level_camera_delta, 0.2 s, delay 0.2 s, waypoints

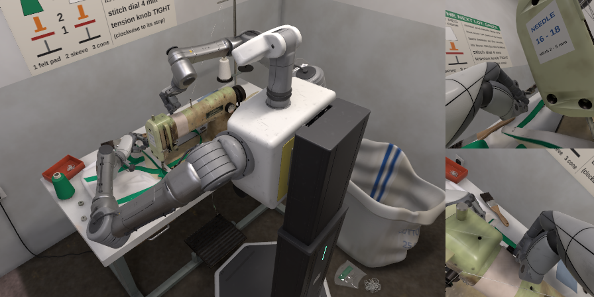R -241 802 1146, 5 100 -5, -73 7 67, 0, tips 23 48 86, 19 52 134, 7 47 80, -11 44 71. L -372 934 1108, 42 64 64, -3 72 -69, 0, tips 17 -44 134, 26 -53 135, 7 -53 135, -11 -45 65. Base. Camera 1776, -2 66 75, 100 4 0

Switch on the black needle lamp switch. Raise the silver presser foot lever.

R497488498500500500500t500501501i500500500m500500501r500500500 L497469505t500496499i499501500m500501500r500500500 B500500500
